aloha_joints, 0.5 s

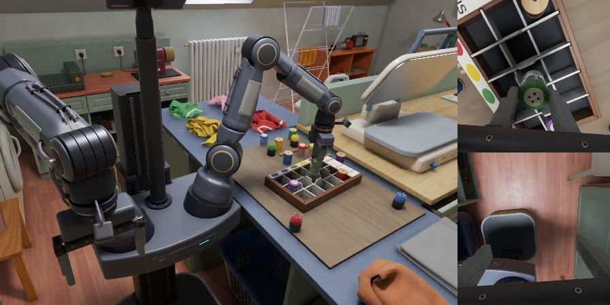R joints 6 1 17 97 -20 86 13, 370 -247 1136, 0 0 -100, 0 -100 0, 110. L joints 47 -1 -27 105 -7 57 -8, 140 561 990, 0 0 -100, 89 -45 0, 39. Torso joints 514. Base. Camera 813 -304 1598, -71 49 -50, 55 84 4
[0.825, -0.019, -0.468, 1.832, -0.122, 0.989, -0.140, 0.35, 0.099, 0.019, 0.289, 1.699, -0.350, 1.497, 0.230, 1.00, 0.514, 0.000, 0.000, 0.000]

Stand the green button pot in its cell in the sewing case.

[0.851, 0.077, -0.492, 1.893, -0.058, 0.838, -0.200, 0.30, 0.100, 0.019, 0.289, 1.699, -0.350, 1.497, 0.230, 1.00, 0.514, 0.000, 0.000, 0.000]
